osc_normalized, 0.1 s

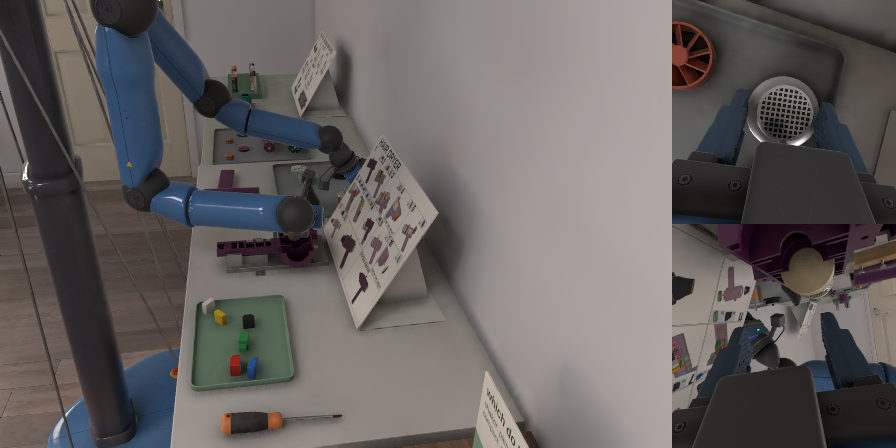R 410 -207 118, 35 79 -50, -91 40 1, 65. L 674 -6 31, 56 -5 -83, -9 -100 0, 62. Base. Camera 25 -1393 802, 32 81 -49, 93 -36 1

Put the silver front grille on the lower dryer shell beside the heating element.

[0.000, 0.000, 0.000, 0.000, 0.000, 0.000, -0.38, 0.000, -0.002, -0.002, 0.000, 0.000, 0.000, -0.32, 0.000, 0.000, 0.000]
